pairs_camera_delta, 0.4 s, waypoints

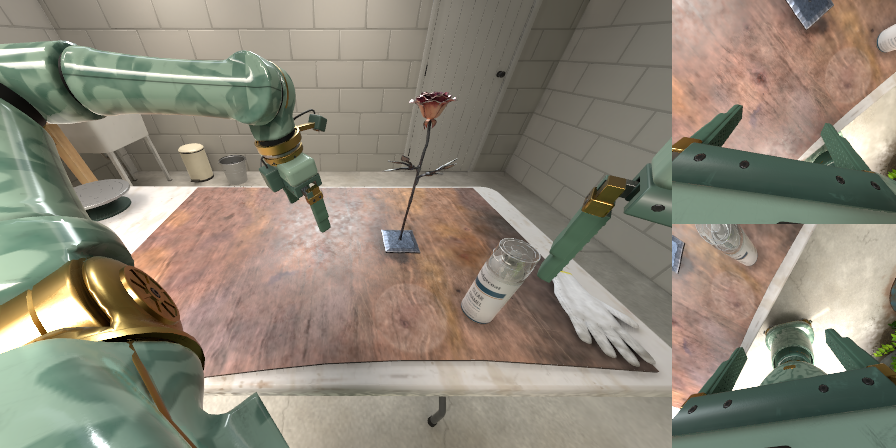R 239 65 169, 2 78 63, 69 44 -57, 110. L -57 -28 438, 21 68 70, 58 49 -65, 110. Camera 1226, 0 -78 -62

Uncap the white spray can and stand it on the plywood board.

R: position x=+3 y=-14 z=+42 rotation rx=+1.6 ry=+1.7 rz=-0.5 | L: position x=+19 y=+23 z=+58 rotation rx=+8.8 ry=+15.7 rz=-4.6
